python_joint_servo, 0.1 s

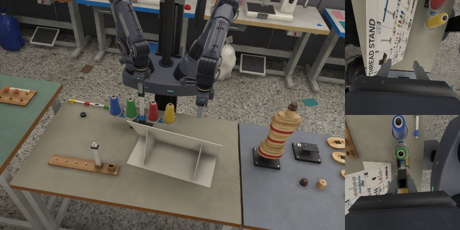R joints -49 21 -19 121 -14 50 -50, 325 -71 262, 0 0 -100, -100 0 0, 22. L joints -17 24 -15 91 -16 67 -80, 477 223 318, 0 0 -100, -100 0 0, 60. Torso joints 569. Base. Camera 1329 175 1099, -71 -6 -70, -14 99 6
right.servo_j([-0.847, 0.368, -0.338, 2.117, -0.241, 0.866, -0.880])
right.gripper.move(0.022)
left.servo_j([-0.292, 0.422, -0.253, 1.597, -0.273, 1.170, -1.404])
left.gripper.move(0.060)
torso.move(0.569)
base.move(0.000, 0.000, 0.000)

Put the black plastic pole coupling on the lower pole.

right.servo_j([-0.855, 0.383, -0.353, 2.125, -0.234, 0.844, -0.887])
right.gripper.move(0.000)
left.servo_j([-0.292, 0.421, -0.253, 1.596, -0.273, 1.171, -1.404])
